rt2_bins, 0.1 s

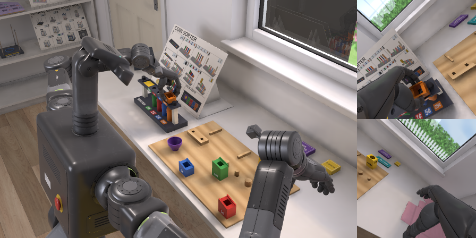R 418 -395 274, 0 0 -100, 100 0 0, 96, tips 15 -12 123, 21 106 124, 4 106 125, -13 107 122, -28 104 102. L 520 391 140, 0 -1 -100, -100 1 0, 36, tips 15 -20 124, 24 -72 125, 6 -72 125, -10 -43 56, -22 -41 51. Base. Camera -201 -881 985, 43 72 -55, 85 -53 -3

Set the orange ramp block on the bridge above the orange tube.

0 128 128 128 128 128 128 0 128 128 128 128 128 128 128 128 128 128 128 128 128 128 128 127 126 139 128 128 128 110 128 130 128 128 126 128 128 126 128 128 129 130 128 128 129 128 128 128
